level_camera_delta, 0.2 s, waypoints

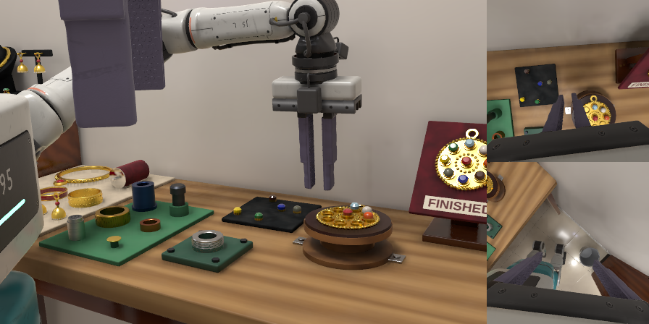R -63 28 301, 0 100 0, 5 0 -100, 128. L 115 246 847, 4 100 8, 90 0 -43, 20. Base. Camera 331, -1 24 97, 100 3 0

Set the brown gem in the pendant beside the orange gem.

R500500500500500500500 L475511545505500498500 B500500500
